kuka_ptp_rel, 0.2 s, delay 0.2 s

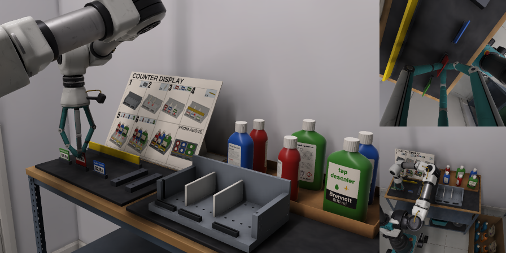R joints 117 8 -114 94 -70 69 75, 461 104 862, 0 -1 -100, -100 -4 0, 0, tips 0 -6 199, 4 5 200, -5 5 199. Torso joints 266. Base. Camera -121 -872 1232, 72 65 -26, 67 -74 0

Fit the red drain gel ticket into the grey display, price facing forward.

PTP_REL {A1 2.00, A2 5.94, A3 -0.78, A4 4.89, A5 -0.07, A6 0.35, A7 -1.40}
GRIP(6.8)
SET_torso({t1 1.3})
